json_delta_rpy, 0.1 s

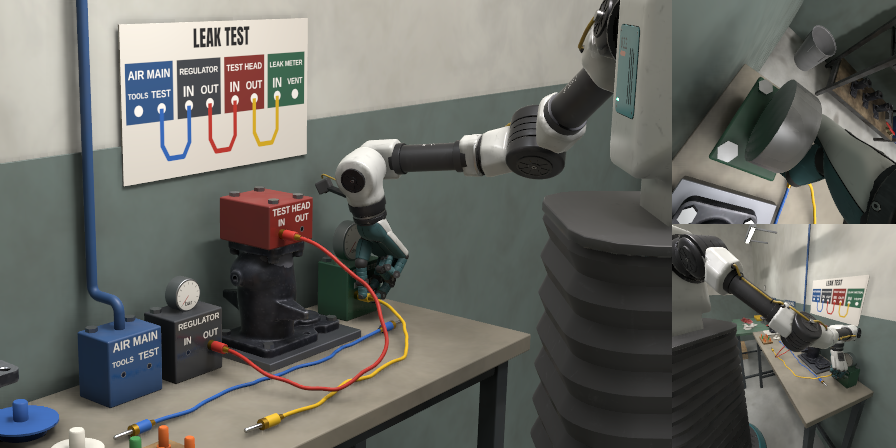R 360 -549 852, 22 30 -93, -69 -62 -37, 7, tips 15 36 124, 24 59 125, 6 58 126, -10 43 56, -22 41 51. Base. Camera 429 1334 1411, -1 -97 -22, -100 0 1

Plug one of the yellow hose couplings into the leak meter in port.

{"arm": {"grip": 0.00}}
